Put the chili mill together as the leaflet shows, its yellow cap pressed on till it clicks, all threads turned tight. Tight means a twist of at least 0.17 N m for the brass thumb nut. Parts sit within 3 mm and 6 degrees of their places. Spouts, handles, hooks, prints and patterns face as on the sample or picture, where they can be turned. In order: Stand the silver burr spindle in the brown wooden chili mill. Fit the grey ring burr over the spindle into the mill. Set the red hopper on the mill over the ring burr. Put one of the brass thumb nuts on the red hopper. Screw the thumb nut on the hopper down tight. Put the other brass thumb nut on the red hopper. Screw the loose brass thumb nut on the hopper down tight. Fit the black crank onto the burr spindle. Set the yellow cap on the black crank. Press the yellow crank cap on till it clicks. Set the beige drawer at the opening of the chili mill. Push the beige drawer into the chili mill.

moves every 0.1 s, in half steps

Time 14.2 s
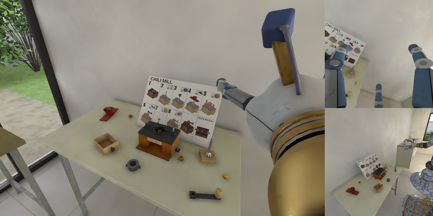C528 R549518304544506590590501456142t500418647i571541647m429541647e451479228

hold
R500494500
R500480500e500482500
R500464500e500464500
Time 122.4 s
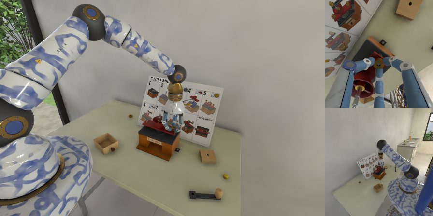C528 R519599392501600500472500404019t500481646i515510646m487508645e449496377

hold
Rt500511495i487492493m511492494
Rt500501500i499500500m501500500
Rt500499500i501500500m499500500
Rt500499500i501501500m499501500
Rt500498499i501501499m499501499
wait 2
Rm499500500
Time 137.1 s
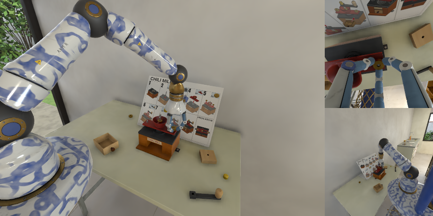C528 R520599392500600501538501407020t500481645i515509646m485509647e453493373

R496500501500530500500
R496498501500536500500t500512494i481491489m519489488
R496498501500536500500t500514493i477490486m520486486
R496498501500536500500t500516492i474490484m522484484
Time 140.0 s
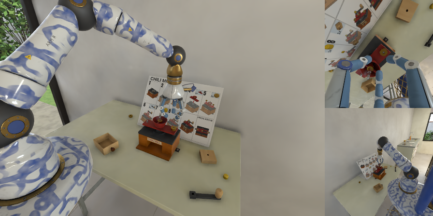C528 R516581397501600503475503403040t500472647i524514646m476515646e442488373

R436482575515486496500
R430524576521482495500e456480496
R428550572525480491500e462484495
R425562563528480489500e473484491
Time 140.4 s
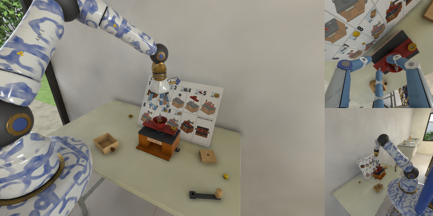C528 R501583414505598517487518402040t500472647i524514646m476515646e433483372

R422564559526480489500
R418562558524482489500
R414558560519482490500
R414552558515482490500
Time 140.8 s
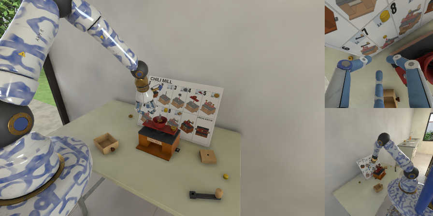C528 R484596427509593535503535406040t500472647i524514646m476515646e430482371

R412546559509484491500
R411542563505484493500
R411540569503484492500
R418538572501486494500
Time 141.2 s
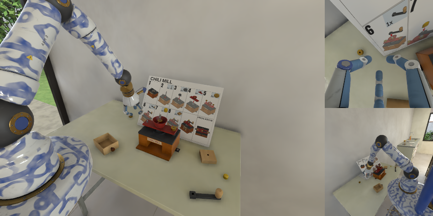C528 R464606441510591540517538409040t500472647i524514646m476515646e425486376

R434538578499488496500
R451538581499488496500
R472530565501492496500
R489520543502494496500
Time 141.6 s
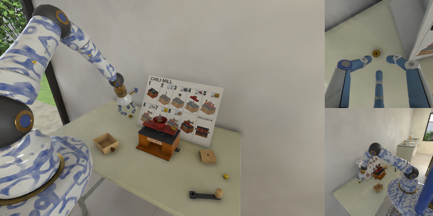C528 R452614457510591539525536410040t500472647i524514646m476515646e415497386

R499508520
hold
hold
hold
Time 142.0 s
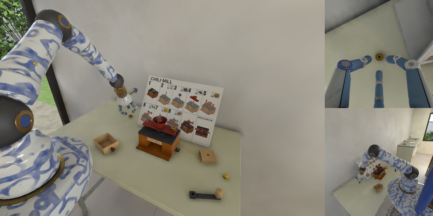C528 R452616460510591540527537411040t500472647i524514646m476515646e415499387

R498508516483500508500
R498520528462502511500t500503500i498499500m502498500
R502530529448502512500t500505500i497498500m503497500
R511534522446500511500i497498500m503497500
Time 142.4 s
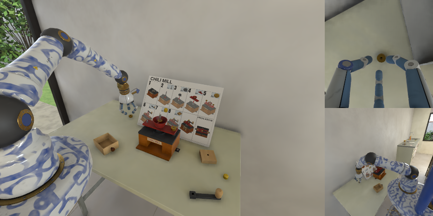C528 R451620463503598517525516404036t500475647i523514646m478513646e410515395

R511540509463500509500i497498500m503498500
R502540502485500504500t500503499i497498499m504498499
R498524500t500501500i500500501m501500500
R500508500500500500500t500505500i497498500m504498500
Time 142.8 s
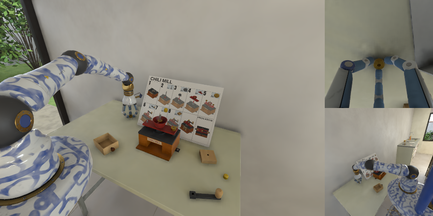C528 R453628464500600500525500403029t500478646i520512646m481511646e417531399

R500500502
Rt500505500i496497500
Rt500501500i496498500m499500500
Rt500502499i499499499m502499499
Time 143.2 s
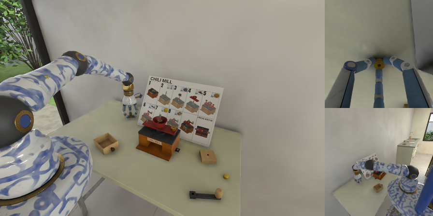C528 R453628464500600500524500403024t500482647i518510647m482510647e417531399

Rt500505497i495497497m506496497
Rt500507497i494496496m509495496
hold
hold
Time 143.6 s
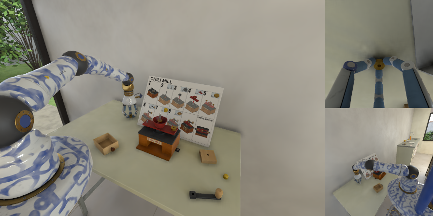C528 R453628464500600500524500403021t500483646i517510646m484510646e417531399

R498482498
R497462494500496500500i493496498
R497440479500486500500
R497426461500478500500i493496497m508495496
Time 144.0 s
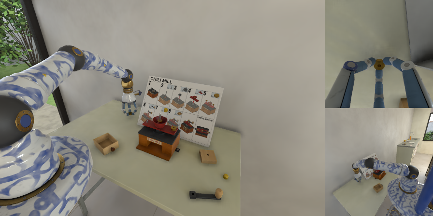C528 R452620462500600500529500404021t500483646i517510646m484510646e415524398

R509424443500468502500t500507497i492496496m509494496
R525428431498458502500i491495495m510493495e492416465
R540438424498452500500t500508496
R550444422498446500500
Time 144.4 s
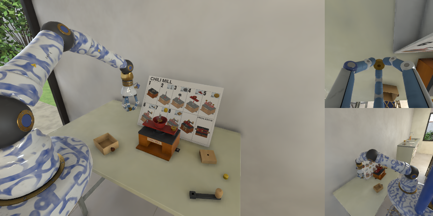C528 R457605448500600501556501417021t500483646i516510646m483509646e413505390

R556448422498444500500m511494495
R558452423498446500500
R556452422496448499500
R558452421498450500500
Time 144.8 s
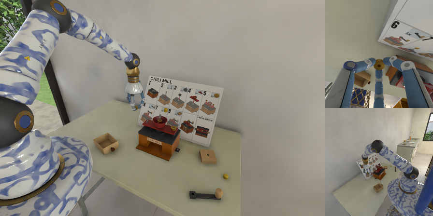C528 R469594432500600501584500446021t500483646i517510646m484510646e420490380

R556454420498452502500
R556456422498456502500
R554468424498464500500
R547486429498472500500
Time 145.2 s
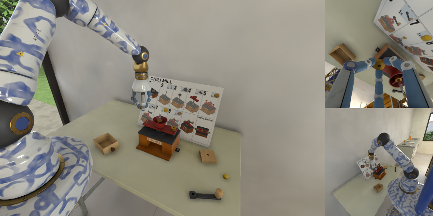C528 R482585415500600500597500475021t500483646i517510646m484510646e428481370

R535516448498480500500
R520540472498486500500
R507546489
R501538496
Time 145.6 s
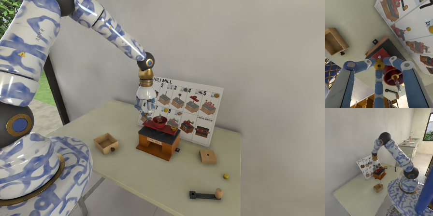C528 R487592407500600500599500487021t500483646i517510646m484510646e433481369

R498522500
hold
hold
hold
R502500500
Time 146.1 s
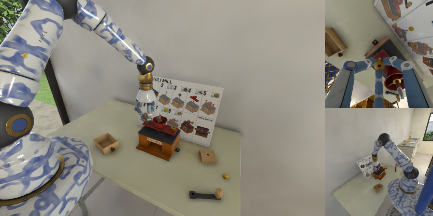C528 R487595407500600499599500486021t500483646i517510646m484510646e433482370

R502502500500500498500
R502504500
R500506500
R500508500
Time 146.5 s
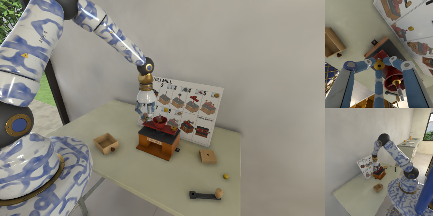C528 R487596407501600500599499486021t500483646i517510646m484510646e433483371

R500510500
R500510500
R500510500
R500508500e497506510
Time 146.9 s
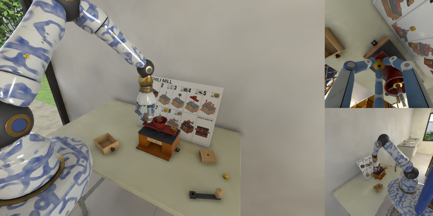C528 R487598407501600500599499486021t500483646i516510645m484510646e434484372

R500500500e500500500
hold
hold
hold
hold
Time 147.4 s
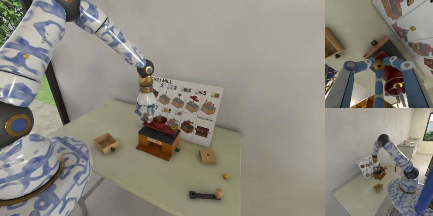C528 R487598407501600500599499486021t500483646i517510645m484510646e434484372

hold
R500500500500520500500
R500500500500542500500
R500500500500550500500t499507497m510492494
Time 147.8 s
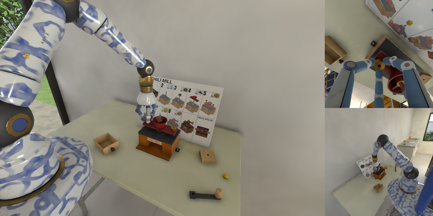C528 R487598407500600499594499467021t500483646i517510645m484510646e433484373

R500500500500550500500t500505498i493496497m508494496
R500502500500550500500t500502499i498499499m503498499
R500502500500546500500t500499500i501500500m500501500
R500500500500528500500t500499500i501501500m499501500
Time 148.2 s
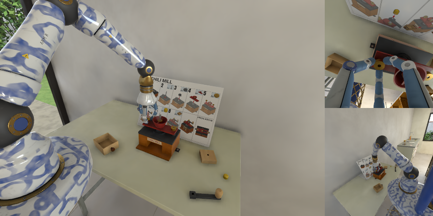C528 R487598407500600499577500437023t500482646i518510646m483511646e431486375

R500498500i499500500
R500498500500488498500i500501500
R500496498502474498500t500498500i502501500m498500500
R499496496502468498500t500491500i507504500m493503500
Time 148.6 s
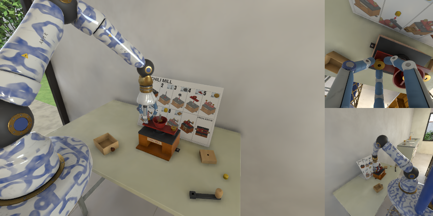C528 R487597407501600500584499445027t500480646i519511646m482511646e431485374

R495498495502470496500t500496500i503502500m497501500
R493498495505480493500t500493500i506504500m494503500
R493498495505490491500i503502500m497501500
R495498495505496491500t500491500i507504500m493504500
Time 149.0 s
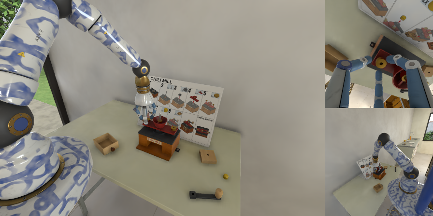C528 R486597406506600504590496457041t500472646i525515646m476514646e430482371

R495500495507500489500t500497500i502501500m497502500
R493500495510500487500t500493500i506503500m493504500
R493500495510500483500t500497500i503501500m497502500
R493502495510500483500t500493500i506503500m494503500
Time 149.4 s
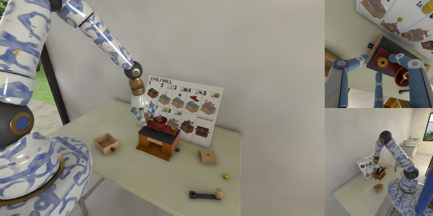C528 R485597406517598511589489456054t500465646i530517646m470517646e426478367

R493504495512500483500t500497500i502501500m497501500
R495508495512500483500t500494500i505503500m494503500
R494514497510500485500
R494520497510500485500
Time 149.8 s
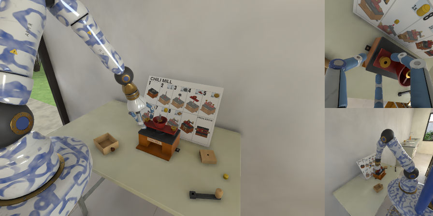C528 R484600405528594519588483455066t500459646i535520646m465520646e425476364

R497524496510500485500
R498514498507500489500
R498504500
hold
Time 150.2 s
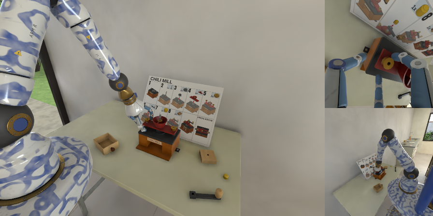C528 R483602405534591523586479454067t500459646i536521646m464521646e429476363

hold
R498500482
R492500467
R486500464i498500500
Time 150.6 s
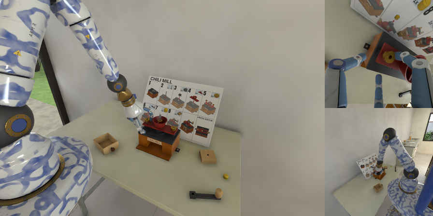C528 R483602400534591523586479454070t500459646i540524647m464521646e431474360

R479500471500500502500i496498500
R470500484i496496500
R468500498i496495500
R470500514i497495500
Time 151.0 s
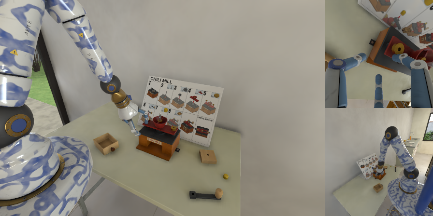C528 R477602397534591523586480453067t500459646i534523647m464521646e429472357

R477500525i500494500
R492500533
R508500533i503497500
R521500525i504500500
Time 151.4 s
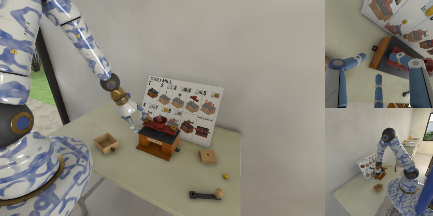C528 R476602404534591523586480454064t500459646i533516646m464521646e424474362

R529502514i504502500
R532500500i504504500
R530500488i503504500
R519500476i502504500
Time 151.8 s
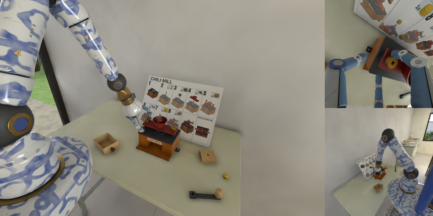C528 R482603404534591523587480454070t500459646i542517646m464521646e428475363

R510500469i499504500
R494498467i495502500
R482498469i492501500
R470500480i490499500
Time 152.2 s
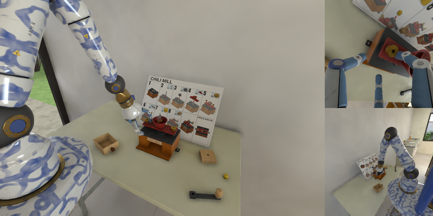C528 R481603397534591523586480453071t500459646i541525647m464521646e432473358

R465500493i491497499
R468500512i493496499
R475500525
R490502531
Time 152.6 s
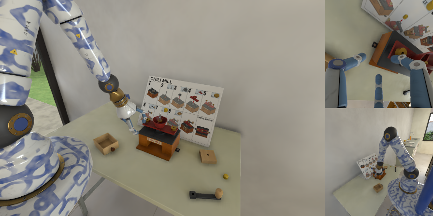C528 R475603400534591523586480454064t500459646i530522646m464521646e426473359

R504502531i502498501
R519502527i505499501
R530502516i507500502
R534502500i508504502
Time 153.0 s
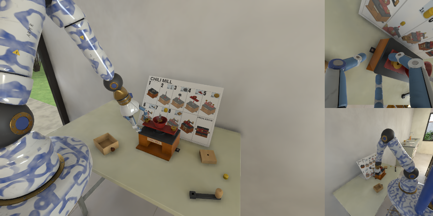C528 R478603405534591523587480454064t500459646i534515646m464521646e425475363

R532500488i506506501
R523500477i504506501
R512498469i500505500
R498498466i496503500
